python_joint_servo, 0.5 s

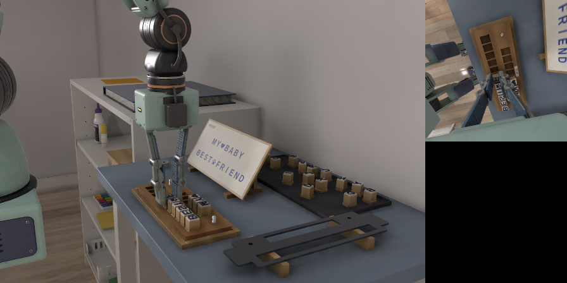R joints 17 6 17 141 -4 33 -86, 320 -1 43, 0 0 -100, 100 0 0, 17. Torso joints 270. Base. Camera 59 -674 333, 44 86 -26, 89 -46 0
arm.servo_j([0.290, 0.110, 0.299, 2.465, -0.061, 0.573, -1.509])
arm.gripper.move(0.017)
torso.move(0.270)
base.move(0.000, 0.000, 0.000)

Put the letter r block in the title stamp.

arm.servo_j([0.292, 0.096, 0.300, 2.461, -0.053, 0.589, -1.516])
arm.gripper.move(0.032)
